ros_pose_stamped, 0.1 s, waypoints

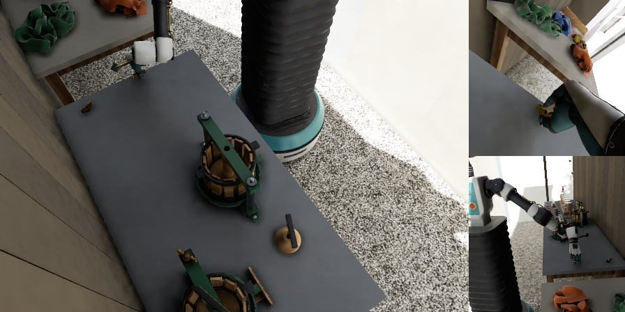R 34 -664 37, -4 -1 -100, -98 -21 4, 8, tips 15 30 124, 15 62 126, 7 44 68, -10 40 60, -21 39 54. Base. Camera 1070 -661 1104, -45 17 -87, 37 93 -1
pose: {position: {x: 0.0344, y: -0.6637, z: 0.0367}, orientation: {x: 0.779, y: -0.627, z: -0.011, w: 0.014}}
gripper: {position: 0.0082}
thumb: {thumb_x: 0.0150, thumb_y: 0.0298, thumb_z: 0.1244}
index: {index_x: 0.0153, index_y: 0.0618, index_z: 0.1258}
middle: {middle_x: 0.0065, middle_y: 0.0440, middle_z: 0.0676}
ring: {ring_x: -0.0097, ring_y: 0.0402, ring_z: 0.0598}
little: {little_x: -0.0207, little_y: 0.0394, little_z: 0.0542}
base: {forward: 0.0000, left: 0.0000, turn_left: 0.000}

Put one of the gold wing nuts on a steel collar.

pose: {position: {x: 0.0350, y: -0.6636, z: 0.0471}, orientation: {x: 0.782, y: -0.624, z: -0.012, w: 0.014}}
gripper: {position: 0.0000}
thumb: {thumb_x: 0.0160, thumb_y: 0.0357, thumb_z: 0.1232}
index: {index_x: 0.0159, index_y: 0.0559, index_z: 0.1243}
middle: {middle_x: 0.0065, middle_y: 0.0439, middle_z: 0.0663}
ring: {ring_x: -0.0098, ring_y: 0.0411, ring_z: 0.0591}
little: {little_x: -0.0205, little_y: 0.0401, little_z: 0.0539}
base: {forward: 0.0003, left: -0.0004, turn_left: 0.000}
